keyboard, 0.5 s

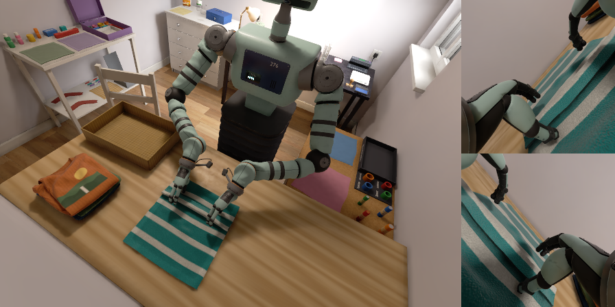R -107 761 425, -13 93 -34, -33 -37 -87, 64, tips 12 0 105, 18 77 105, 3 77 105. L 36 760 350, -21 93 -31, 53 37 76, 64, tips 13 -1 104, 18 -77 105, 3 -77 105. Base. Camera 794, 9 75 66, 99 -12 0

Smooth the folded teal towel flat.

R> a14 s25 x2 thumb 1 1 -1 L> a13 s25 x1 thumb -1 -1 1
